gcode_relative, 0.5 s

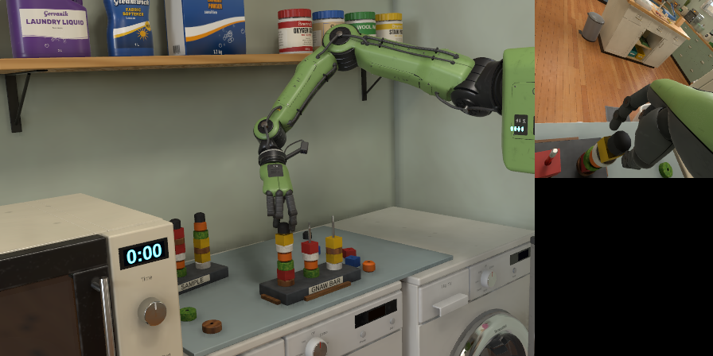R 464 -373 182, 0 0 -100, 43 90 0, 9, tips -2 29 124, 31 62 125, 7 44 70, -10 41 62. Base. Camera 1114 745 508, -47 -86 -17, -87 49 -5

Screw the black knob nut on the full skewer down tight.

G91 G1 X-0.1 Y0.2 Z-0.3 A0.0 B0.0 C0.0 S0.0
M100 (thumb) 11.1 6.9 -1.0
M100 (index) -7.8 -9.2 -3.5
